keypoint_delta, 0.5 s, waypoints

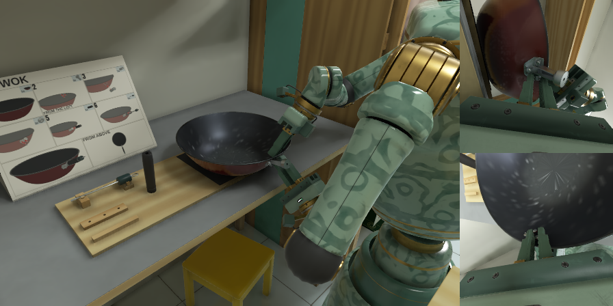R 118 438 765, -53 84 -14, 44 41 79, 9. L 133 461 751, -54 -56 63, 49 -82 -30, 12. Base. Camera 537, 0 50 87, 100 -1 0

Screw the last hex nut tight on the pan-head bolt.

R501500500501502505497499497 L500498499490510500508491499 B500500500
